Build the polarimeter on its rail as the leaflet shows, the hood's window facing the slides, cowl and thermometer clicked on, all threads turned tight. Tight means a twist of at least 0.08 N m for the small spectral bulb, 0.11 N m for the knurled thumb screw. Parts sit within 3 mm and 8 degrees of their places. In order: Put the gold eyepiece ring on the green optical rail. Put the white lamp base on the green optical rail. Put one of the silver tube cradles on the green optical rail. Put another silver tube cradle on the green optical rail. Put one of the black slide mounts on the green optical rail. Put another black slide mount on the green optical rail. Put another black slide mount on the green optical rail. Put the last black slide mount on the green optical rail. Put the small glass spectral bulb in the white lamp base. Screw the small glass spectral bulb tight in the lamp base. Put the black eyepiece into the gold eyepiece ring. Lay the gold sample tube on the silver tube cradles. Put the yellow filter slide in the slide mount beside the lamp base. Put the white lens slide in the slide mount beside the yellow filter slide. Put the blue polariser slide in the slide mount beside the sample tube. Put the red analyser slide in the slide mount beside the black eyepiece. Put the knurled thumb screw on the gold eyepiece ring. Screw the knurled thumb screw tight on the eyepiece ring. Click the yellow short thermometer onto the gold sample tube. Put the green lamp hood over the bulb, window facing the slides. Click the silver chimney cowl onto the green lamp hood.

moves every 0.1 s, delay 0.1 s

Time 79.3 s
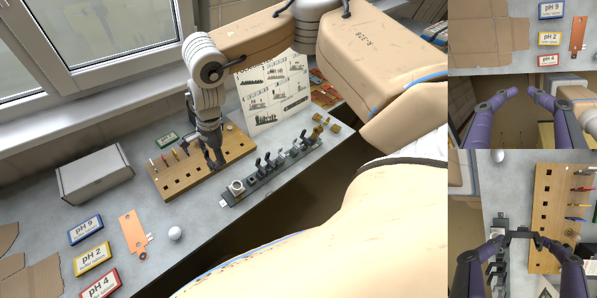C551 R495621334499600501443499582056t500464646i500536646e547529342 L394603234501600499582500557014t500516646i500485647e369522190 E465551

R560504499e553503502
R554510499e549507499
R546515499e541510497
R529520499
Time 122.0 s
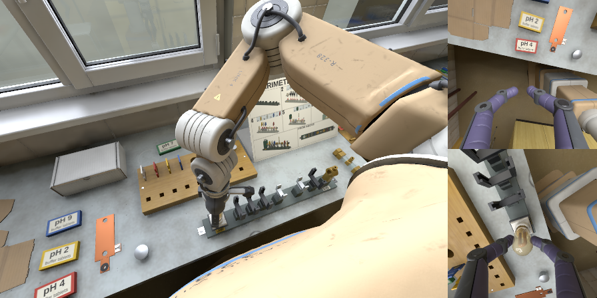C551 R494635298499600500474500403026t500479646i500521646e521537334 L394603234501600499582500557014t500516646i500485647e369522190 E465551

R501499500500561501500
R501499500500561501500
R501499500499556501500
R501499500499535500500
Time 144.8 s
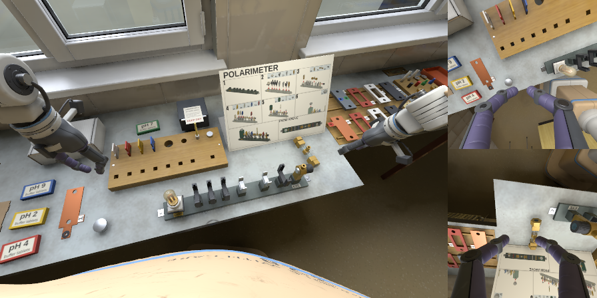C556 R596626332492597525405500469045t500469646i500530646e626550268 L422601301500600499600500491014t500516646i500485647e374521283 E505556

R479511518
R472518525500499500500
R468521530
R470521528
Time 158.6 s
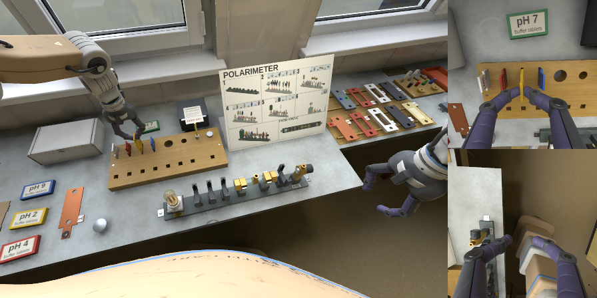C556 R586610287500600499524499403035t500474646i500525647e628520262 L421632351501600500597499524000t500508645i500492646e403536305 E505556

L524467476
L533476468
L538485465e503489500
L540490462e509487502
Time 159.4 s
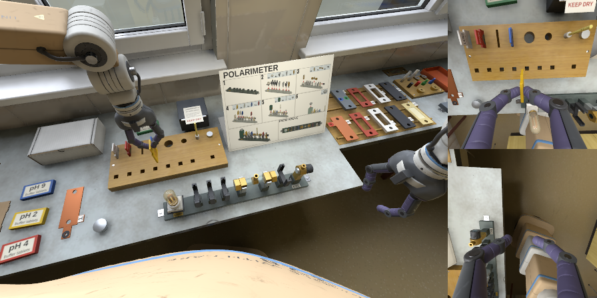C556 R586610287500600499524499403035t500474646i500525647e628520262 L451617324500600501597500523000t500508645i500492646e406524305 E505556

L539491463499500500500e529492506
L539491464
L538491465
L536492466e538488501
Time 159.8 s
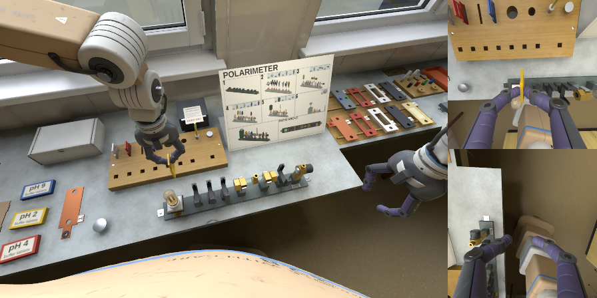C556 R586610287500600499524499403035t500474646i500525647e628520262 L468613309500600500597500523000t500508645i500492646e420521307 E505556

L531495470e535488499
L520504480e525499500
L510512489
L502514496
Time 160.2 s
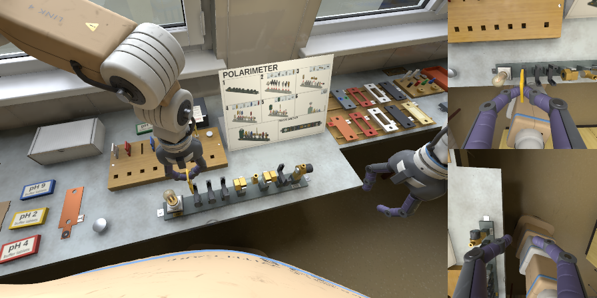C556 R586610287500600499524499403035t500474646i500525647e627520263 L477615301499600500597501523000t500508645i500492646e430519308 E505556

L499510498
L499505499
hold
hold
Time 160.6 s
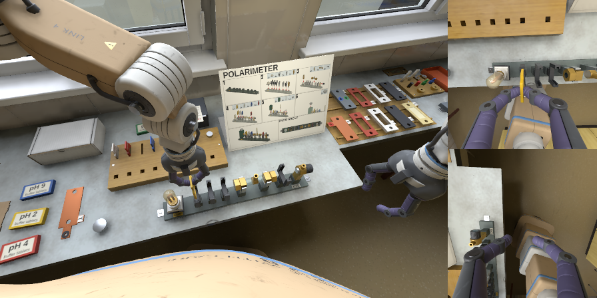C556 R586610287500600499524499403035t500474646i500525647e628520262 L477618300500600500597500523000t500508645i500492646e431522308 E505556

hold
hold
hold
L498499499
hold
L498499499
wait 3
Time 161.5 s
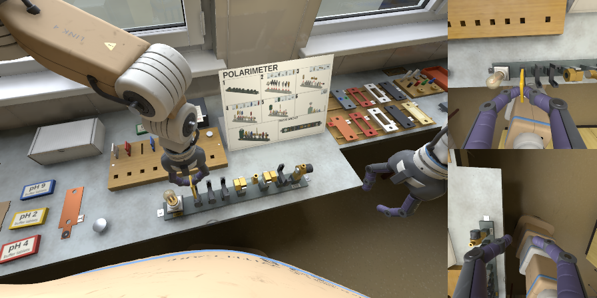C556 R586610287500600499524499403035t500474646i500525647e628520263 L477618301500600500597500523000t500508645i500492646e431522308 E505556

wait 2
L501501498500499502500
L502503497500499503500
L502504497500499503500
L499506498
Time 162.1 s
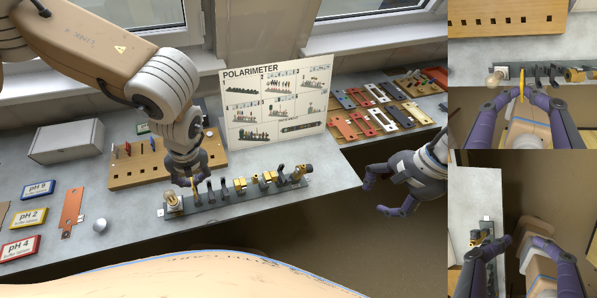C556 R586610287500600499524499403035t500474646i500525647e628520262 L478619300497600499597503524000t500508645i500492646e435523308 E505556

L498509499
L498510499
L499511499
L499512499
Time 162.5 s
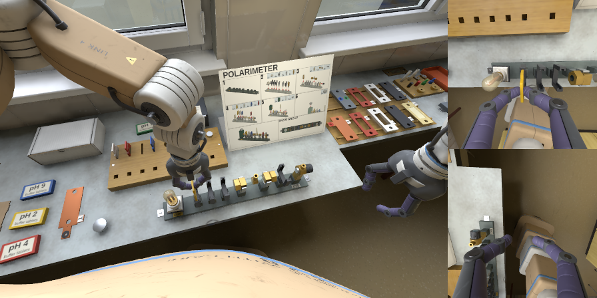C556 R586610287500600499524499403035t500474646i500525647e628520263 L478625300496600499597504525000t500508645i500492646e436526309 E505556

L499512499
L499510499
L499506499
hold
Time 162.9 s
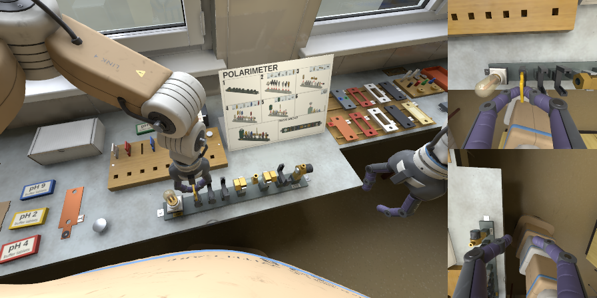C556 R586610287500600499524499403035t500474646i500525647e628520263 L478629300496600499597504525000t500507645i500492646e436530309 E505556

hold
L499499499t500491496i500514493
Lt500497499i500505498
Lt500501500i500499500
L499498498t500503500i500497500
L499494498t500505500i500496500
L498487499
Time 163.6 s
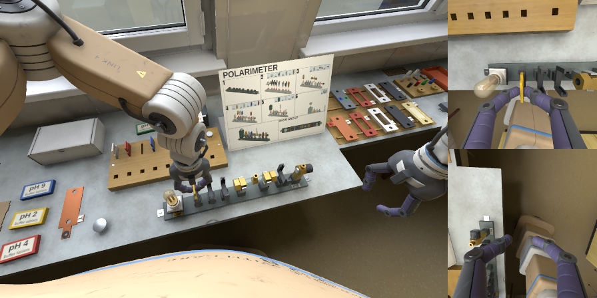C556 R586610287500600499524499403035t500474646i500525647e627520263 L478628300496600499597504525005t500510646i500489646e436529309 E505556

L494478502t500503500
L488471505500500499500t500502500i500498500
L474477514t500502500
L459487522
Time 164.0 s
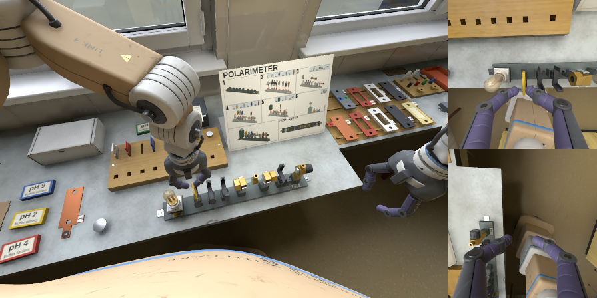C556 R586610287500600499524499403035t500474646i500525647e627520263 L473618303497600500597503525012t500514646i500486646e428522308 E505556

L451496527
L450499527500501499500
L450501527e458499490
L450503527e462500489
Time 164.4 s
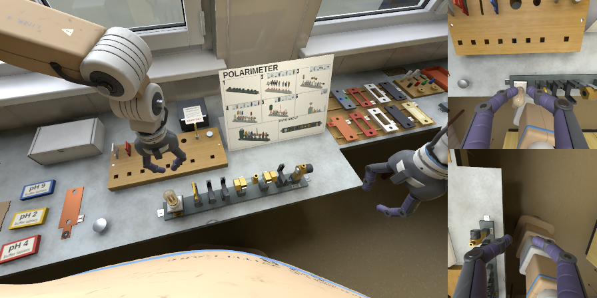C556 R586610287500600499524499403035t500474646i500525647e628520262 L455618313498600499597502524013t500515646i500485646e408521305 E505556

L451505527e467503489
L450507528e470505489
L452510527501500500500
L452512527
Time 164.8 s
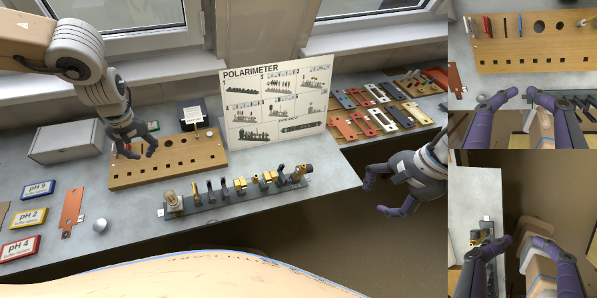C556 R586610287500600499524499403035t500474646i500525647e628520262 L434621326499600499597502524013t500515646i500485646e395523300 E505556

L453514526e483517494
L454516526501501499500e487521496
L453517525e490522497
L454518525e497522501
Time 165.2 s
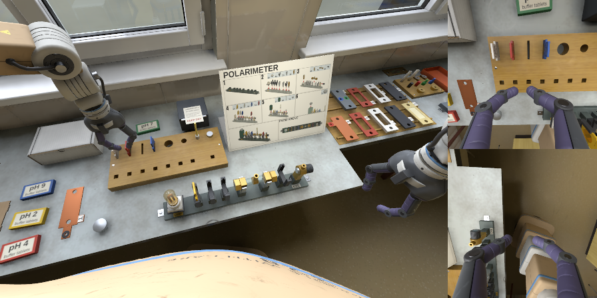C556 R586610287500600499524499403035t500474646i500525647e628520262 L412628338500600499597500523013t500515646i500485646e389531298 E505556

L460522523e505525506
L468524519e511524507
L481525510e511523506
L492523504
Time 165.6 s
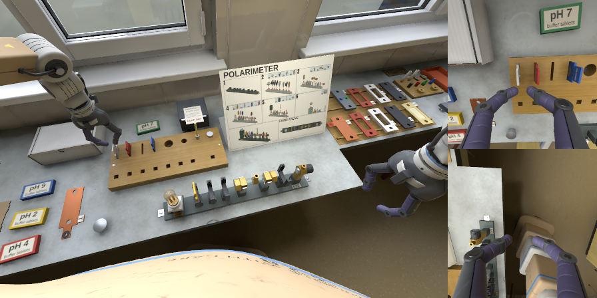C556 R586610287500600499524499403035t500474646i500525647e628520262 L398639346500600499597500523013t500515646i500485646e392540300 E505556

L500517500501500500500
L501511499
L501505499
hold
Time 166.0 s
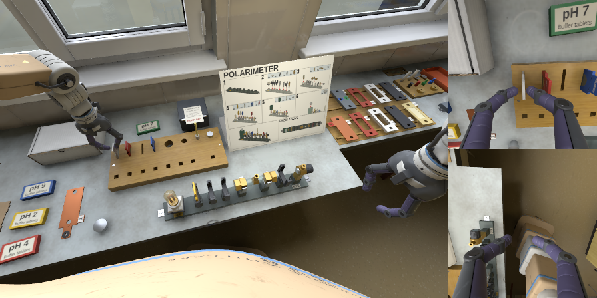C556 R586610287500600499524499403035t500474646i500525647e628520262 L398645347500600500597500524013t500515646i500485646e393545300 E505556

hold
hold
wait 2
L502498498
hold
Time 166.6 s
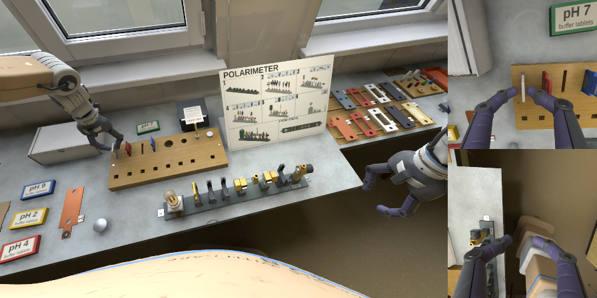C556 R586610287500600499524499403035t500474646i500525647e628520262 L398645347500600500597500523013t500515646i500485646e393545300 E505556

hold
hold
L501500498t500496500i500504500
L502501498
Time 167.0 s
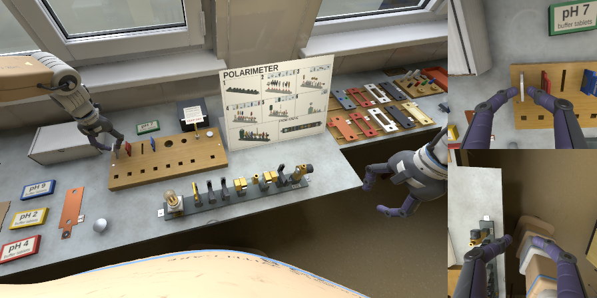C556 R586610287500600499524499403035t500474646i500525647e628520262 L399645347500600500597500524010t500513646i500487646e393545300 E505556

Lt500496500i500504500
Lt500496500i500505500
Lt500496500
Lt500496500i500505500
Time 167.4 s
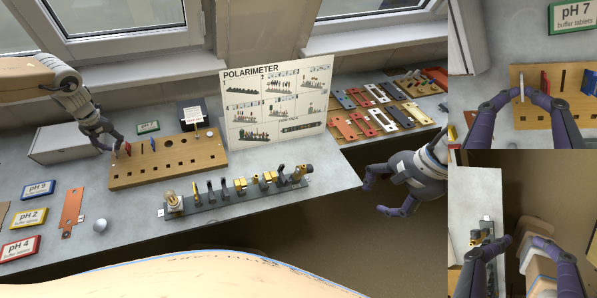C556 R586610287500600499524499403035t500474646i500525647e628520262 L399645347500600500597500523002t500509646i500490647e393545300 E505556

Lt500497498i500506497
L500498498t500492496i500513493
L500494498t500488494i500519490
L500487498t500488494i500517491
L500478499t500488494i500518491
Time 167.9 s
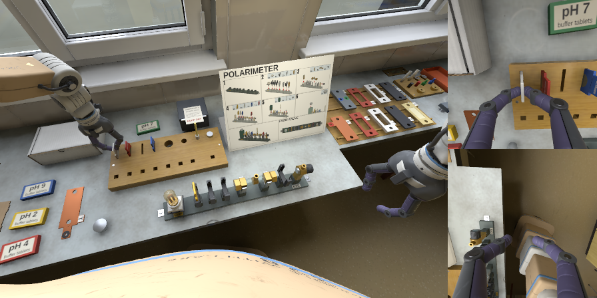C556 R586610287500600499524499403035t500474646i500525647e628520262 L399643346500600500597500523000t500508645i500492646e393543300 E505556

L500471498
L504463497
L508458494
L520460489
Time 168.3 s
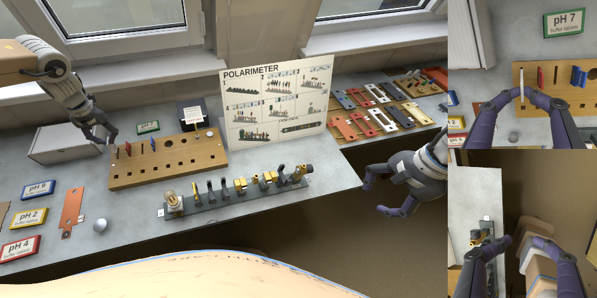C556 R586610287500600499524499403035t500474646i500525647e628520262 L400629346500600501597500523000t500508645i500492646e389534298 E505556

L532462483
L541470479
L547476476e508486503
L549480475e515481506
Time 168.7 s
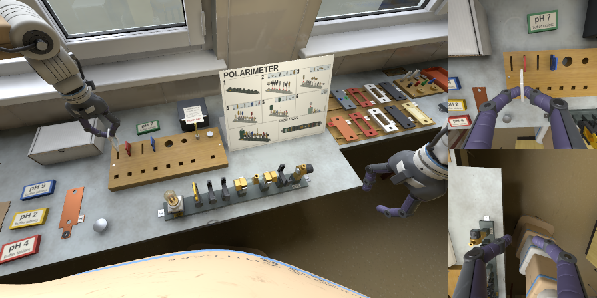C556 R586610287500600499524499403035t500474646i500525647e628520262 L416616338500600501597500523000t500508645i500492646e388527296 E505556

L549480475e518480507
L549481475e521482508
L549483475e525483509
L551485474e529484510
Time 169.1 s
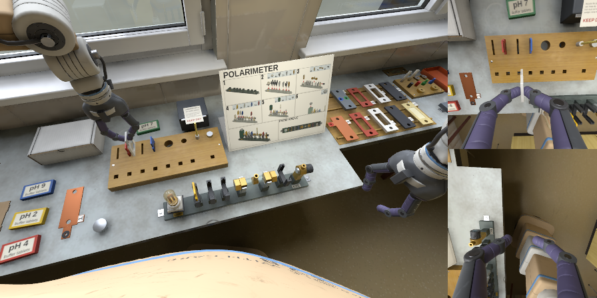C556 R586610287500600499524499403035t500474646i500525647e628520262 L437608328499600501597500523000t500508645i500492646e396518299 E505556

L550487474
L550490474e536489510
L550492474e541487508
L551494474e544490507
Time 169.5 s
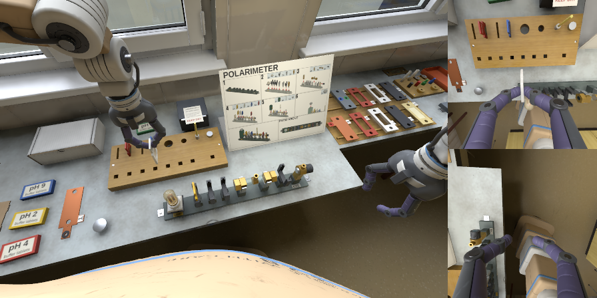C556 R586610287500600499524499403035t500474646i500525647e628520262 L458604318499600501597500523000t500508645i500492646e411512303 E505556

L550495474
L551497474
L549501475
L541513479
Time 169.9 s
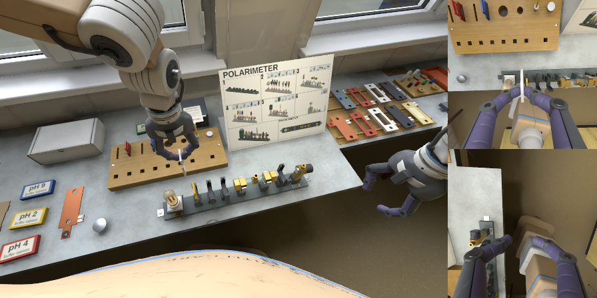C556 R586610287500600499524499403035t500474646i500525647e628520262 L477603309499600500597501523000t500508645i500492646e430512305 E505556

L531524483
L516527490
L505524496
L499518499
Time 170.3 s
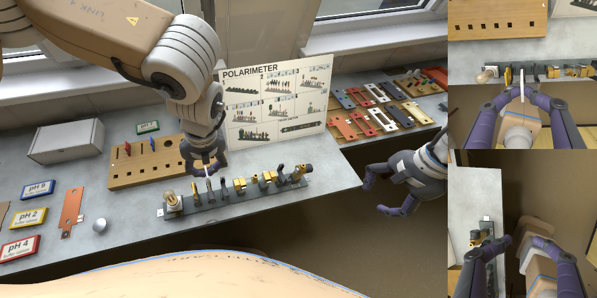C556 R586610287500600499524499403035t500474646i500525647e627520263 L488614303500600500597500524000t500508645i500492646e440520306 E505556

L499512499
L499505498
hold
hold
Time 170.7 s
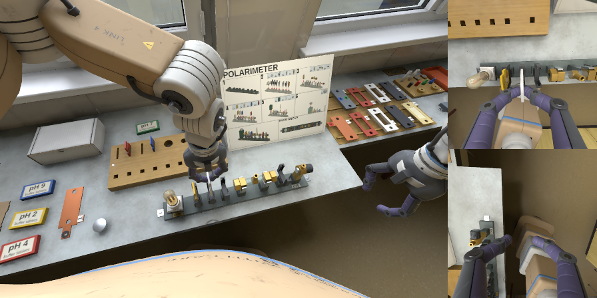C556 R586610287500600499524499403035t500474646i500525647e627520262 L488618303500600500597500523000t500508645i500492646e441522307 E505556

hold
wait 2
L497499500
hold
hold
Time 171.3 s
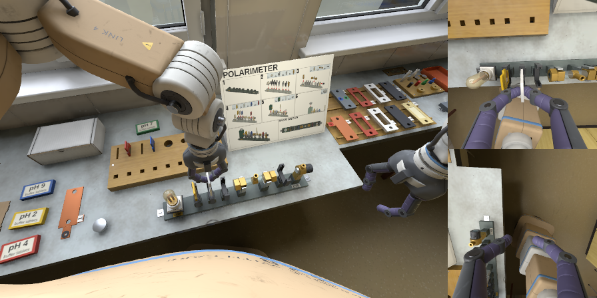C556 R586610287500600499524499403035t500474646i500525647e627520263 L488618303500600500597500524000t500508645i500492646e441522307 E505556

hold
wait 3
L500501498501500500500
L501503497
L501505497
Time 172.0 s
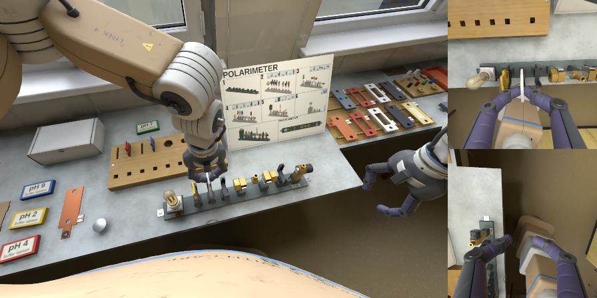C556 R586610287500600499524499403035t500474646i500525647e627520263 L488619302500600501597500523000t500508645i500492646e442523307 E505556

L500506498
L498508499
L498510499
L499511499
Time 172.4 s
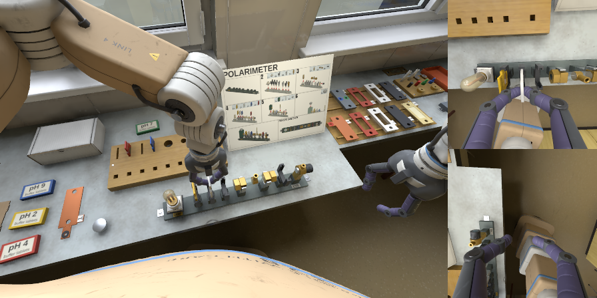C556 R586610287500600499524499403035t500474646i500525647e627520263 L488623302500600501597500524000t500508645i500492646e442525307 E505556

L499512499
L499512499
L499511498
L499506499
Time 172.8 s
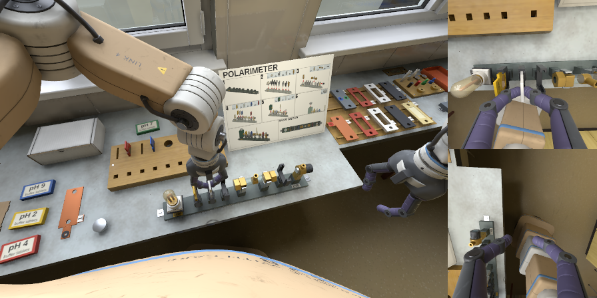C556 R586610287500600499524499403035t500474646i500525647e627520262 L488628302500600501597500523000t500508645i500492646e443529308 E505556

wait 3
Lt500494497i500509496
L499499499t500501500i500501500
Lt500502500i500498500
L499498499t500504500i500496500
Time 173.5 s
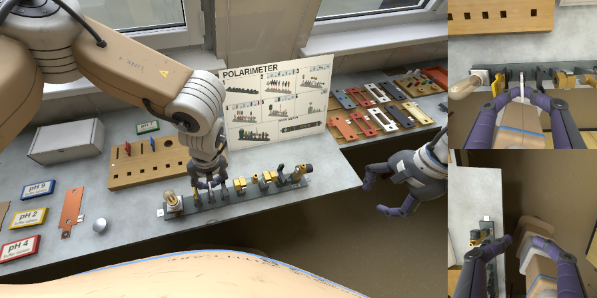C556 R586610287500600499524499403035t500474646i500525647e627520263 L489628303500600501597500523002t500509645i500491646e443530308 E505556

L498494498i500496500
L498488499
L496479501t500502500i500498500
L491472506i500498500e490477498
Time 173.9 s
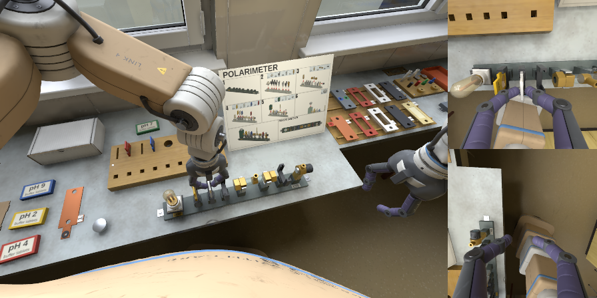C556 R586610287500600499524499403035t500474646i500525647e627520262 L488624303500600501597500523010t500513645i500487646e442526308 E505556

L479478517t500502501
L467489527
L460498533
L459502535
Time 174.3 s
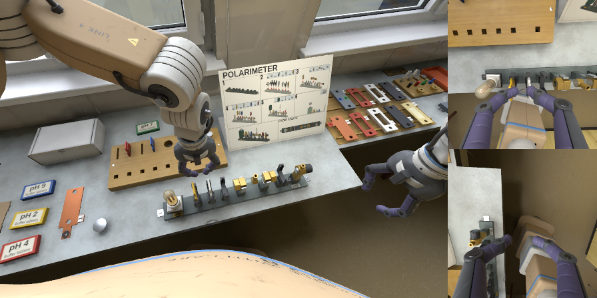C556 R586610287500600499524499403035t500474646i500525647e627520263 L478619311500600501597500523013t500515646i500486646e429521308 E505556

L459505535
L459508535
L460510534
L460513534
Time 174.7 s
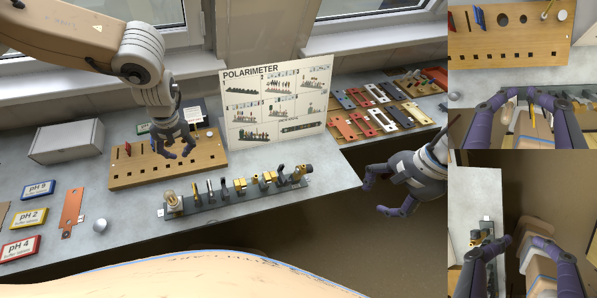C556 R586610287500600499524499403035t500474646i500525647e628520262 L462622327500600500597500523013t500515646i500486646e418524308 E505556

L460516533
L461518533e491521501
L463520532e493522502
L463521531e498525502
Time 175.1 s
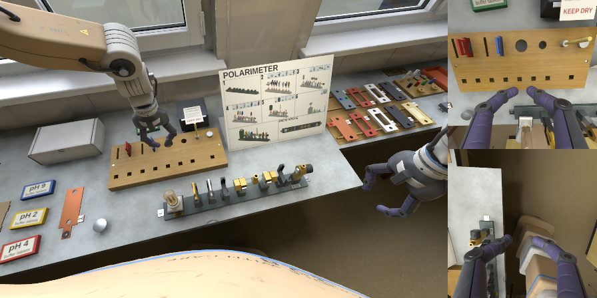C556 R586610287500600499524499403035t500474646i500525647e628520262 L443630343500600500597500524013t500515646i500486646e413531308 E505556

L466520529e504526502
L471520525e509529502
L481520516e512527503
L491520506500500500500
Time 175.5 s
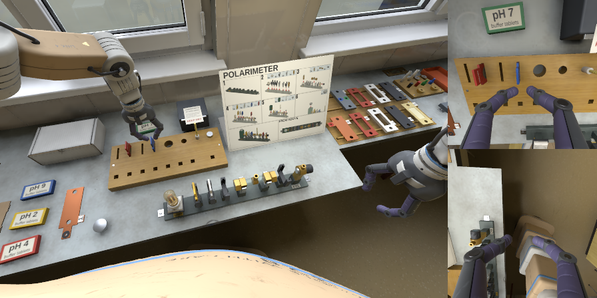C556 R586610287500600499524499403035t500474646i500525647e628520262 L431640354500600500597500524013t500515646i500486646e415542308 E505556

L498514501
L500510499
L500505499
hold
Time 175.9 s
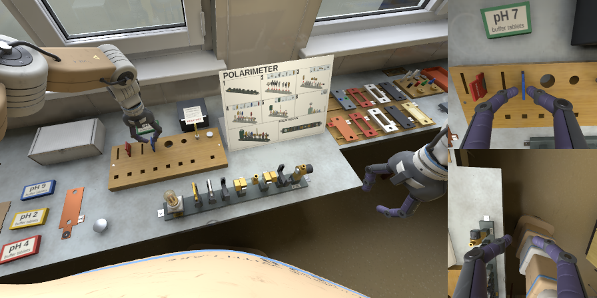C556 R586610287500600499524499403035t500474646i500525647e628521262 L430645355500600499597500524013t500515646i500486646e418546308 E505556

L500499498
hold
hold
hold
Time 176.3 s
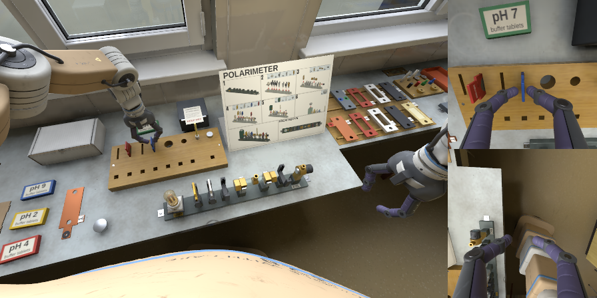C556 R586610287500600499524499403035t500474646i500525647e628520262 L431645355500600500597500524013t500515646i500486646e418546308 E505556

hold
L500498497
hold
hold
L500499498
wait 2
L499500498t500495500i500504501
L500502498
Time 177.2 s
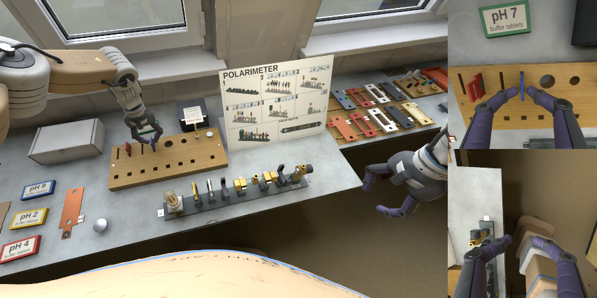C556 R586610287500600499524499403035t500474646i500525647e628520262 L431645354500600500597500524013t500515646i500486646e417546308 E505556

Lt500495500i500505500
Lt500495500i500506500
Lt500495500i500506500
Lt500498499i500504498
